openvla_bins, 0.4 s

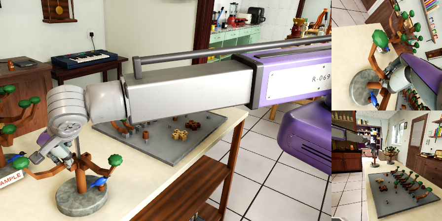R -250 128 614, 13 76 64, -85 -25 47, 8, tips 14 36 122, 24 60 122, 6 59 122, -8 29 64, -17 31 56. Base. Camera 531, 5 -91 -42

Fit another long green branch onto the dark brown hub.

128 128 128 128 128 128 32 128 122 129 128 132 128 128 132 129 127 128 129 128 128 128 128 128 128
